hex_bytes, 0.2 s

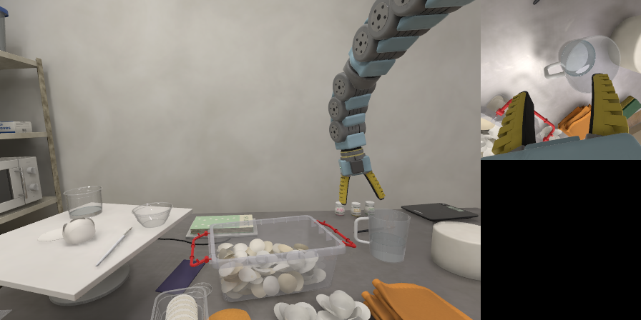R 361 238 717, 19 98 -8, 95 -20 -24, 81. Base. Camera 410, -1 14 99, 100 4 0

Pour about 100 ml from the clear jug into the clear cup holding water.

7E07EA8237FF7ED80D1FD800800800
